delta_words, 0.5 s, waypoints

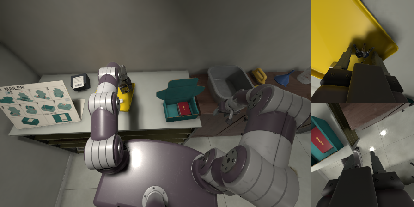R 392 673 331, 3 99 14, 98 0 -20, 48. L -230 809 608, 0 100 0, 90 0 44, 64. Base. Head 9 59. Camera 1675, 0 86 52, 100 0 0

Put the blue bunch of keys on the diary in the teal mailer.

R right 0 L down 2 near 1 tipaway 0 close 6 B500500500
